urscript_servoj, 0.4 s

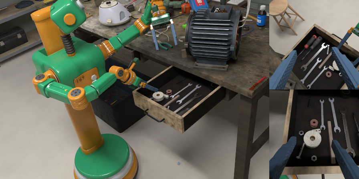R joints 87 -8 -85 88 -103 53 12, 303 231 114, 6 69 -73, 100 -9 0, 76. L joints -45 100 100 84 -68 106 -30, 353 323 310, 55 -37 -75, -68 -71 -15, 75. Torso joints 528. Camera 1176 -465 932, -66 46 -59, 65 74 -16
servoj([1.5111, -0.1364, -1.4789, 1.5283, -1.7893, 0.9201, 0.2179]) # right
rq_move(12) # right
servoj([-0.7860, 1.7384, 1.7497, 1.4668, -1.1917, 1.8502, -0.5162]) # left
rq_move(17) # left
set_torso([0.528])

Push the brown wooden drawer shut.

servoj([1.5744, 0.2414, -1.3585, 1.9221, -1.6604, 1.0292, 0.2315]) # right
rq_move(0) # right
servoj([-0.7855, 1.7388, 1.7497, 1.4665, -1.1932, 1.8514, -0.5161]) # left
